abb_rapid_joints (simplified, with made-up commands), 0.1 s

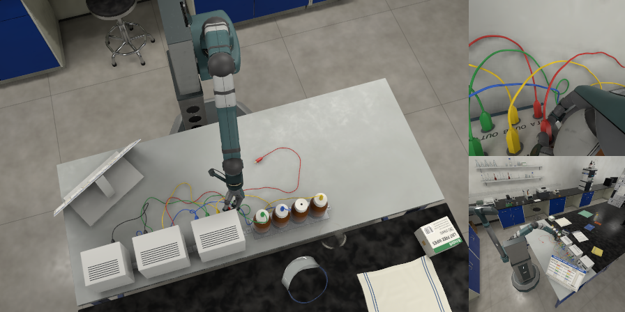R joints 97 53 79 20 -135, -57 -688 101, -51 -69 -52, 59 16 -79, 3, tips 20 34 106, 19 59 107, 7 46 62. Torso joints 661. Base. Camera -120 -1267 1943, 7 40 -91, 97 -23 -3
MoveAbsJ [96.8,53.4,79.5,20.0,-135.0], v10, fine, tool0;
g_MoveTo 3.0;
Set_thumb [20.1,34.3,106.1];
Set_index [18.6,58.7,107.5];
Set_middle [6.6,45.7,62.4];
Set_torso [661.3];
Set_base [0.0,0.0,0.0];

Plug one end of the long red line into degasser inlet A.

MoveAbsJ [96.7,54.5,77.1,21.1,-135.0], v100, fine, tool0;
g_MoveTo 0.1;
Set_thumb [19.4,55.5,92.7];
Set_index [22.3,40.6,96.0];
Set_middle [6.6,45.7,62.5];
Set_base [-0.1,0.0,0.0];
